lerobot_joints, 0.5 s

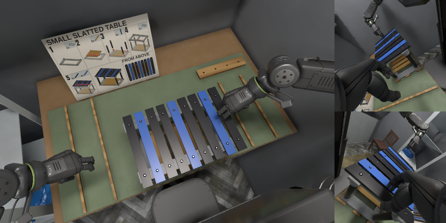R joints 104 75 -113 129 115 -52 -49, 358 -186 259, 0 1 -100, -2 100 1, 36, tips 13 14 105, 20 63 106, 5 63 105, -8 34 52, -18 33 47. L joints 87 97 -88 127 119 -65 -55, 338 299 290, 0 0 -100, -20 98 0, 40, tips 13 -13 105, 20 -65 105, 6 -66 105, -9 -33 56, -18 -33 50. Torso joints 850. Base. Camera 212 102 847, 35 -15 -92, -35 -94 2
{"right_j1.pos": 103.6, "right_j2.pos": 74.6, "right_j3.pos": -112.5, "right_j4.pos": 128.6, "right_j5.pos": 115.0, "right_j6.pos": -52.4, "right_j7.pos": -49.2, "right_grip.pos": 45, "right_thumb_x.pos": 13.0, "right_thumb_y.pos": 14.4, "right_thumb_z.pos": 105.0, "right_index_x.pos": 19.9, "right_index_y.pos": 63.3, "right_index_z.pos": 105.8, "right_middle_x.pos": 5.2, "right_middle_y.pos": 63.1, "right_middle_z.pos": 105.3, "right_ring_x.pos": -8.0, "right_ring_y.pos": 34.3, "right_ring_z.pos": 51.7, "right_little_x.pos": -18.1, "right_little_y.pos": 33.5, "right_little_z.pos": 47.0, "left_j1.pos": 87.3, "left_j2.pos": 96.8, "left_j3.pos": -88.0, "left_j4.pos": 127.3, "left_j5.pos": 119.0, "left_j6.pos": -65.4, "left_j7.pos": -54.6, "left_grip.pos": 50, "left_thumb_x.pos": 12.8, "left_thumb_y.pos": -12.8, "left_thumb_z.pos": 104.8, "left_index_x.pos": 19.7, "left_index_y.pos": -65.5, "left_index_z.pos": 105.3, "left_middle_x.pos": 5.5, "left_middle_y.pos": -65.6, "left_middle_z.pos": 104.9, "left_ring_x.pos": -8.6, "left_ring_y.pos": -33.5, "left_ring_z.pos": 55.5, "left_little_x.pos": -18.2, "left_little_y.pos": -32.9, "left_little_z.pos": 49.7, "t1.pos": 850.1, "forward.pos": 0.0, "left.pos": 0.0, "turn_left.pos": 0.0}

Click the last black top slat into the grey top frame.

{"right_j1.pos": 104.4, "right_j2.pos": 74.5, "right_j3.pos": -113.5, "right_j4.pos": 129.2, "right_j5.pos": 108.4, "right_j6.pos": -55.8, "right_j7.pos": -44.2, "right_grip.pos": 45, "right_thumb_x.pos": 13.1, "right_thumb_y.pos": 14.5, "right_thumb_z.pos": 105.0, "right_index_x.pos": 19.9, "right_index_y.pos": 63.4, "right_index_z.pos": 105.8, "right_middle_x.pos": 5.2, "right_middle_y.pos": 63.0, "right_middle_z.pos": 105.3, "right_ring_x.pos": -8.0, "right_ring_y.pos": 33.3, "right_ring_z.pos": 55.7, "right_little_x.pos": -17.4, "right_little_y.pos": 32.9, "right_little_z.pos": 49.5, "left_j1.pos": 87.3, "left_j2.pos": 96.8, "left_j3.pos": -88.0, "left_j4.pos": 127.3, "left_j5.pos": 119.0, "left_j6.pos": -65.4, "left_j7.pos": -54.6, "left_grip.pos": 50, "left_thumb_x.pos": 12.8, "left_thumb_y.pos": -12.7, "left_thumb_z.pos": 104.8, "left_index_x.pos": 19.6, "left_index_y.pos": -66.1, "left_index_z.pos": 105.2, "left_middle_x.pos": 5.5, "left_middle_y.pos": -65.7, "left_middle_z.pos": 104.9, "left_ring_x.pos": -8.7, "left_ring_y.pos": -33.4, "left_ring_z.pos": 55.5, "left_little_x.pos": -17.8, "left_little_y.pos": -33.0, "left_little_z.pos": 49.3, "t1.pos": 850.1, "forward.pos": 0.2, "left.pos": -0.2, "turn_left.pos": 0.0}
